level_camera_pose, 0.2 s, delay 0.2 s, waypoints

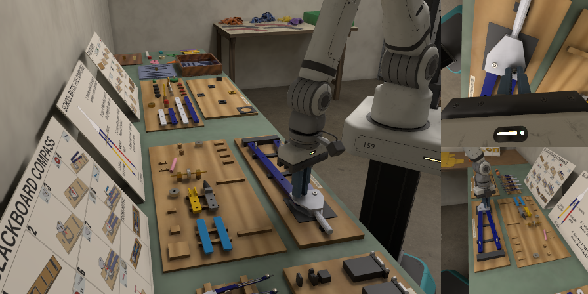R 174 465 718, 0 100 1, -82 0 -58, 9. Base. Camera 511, -1 44 90, 100 1 0
R543616429500600501418500442009 B500500500

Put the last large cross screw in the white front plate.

R544616429500600500405500531000
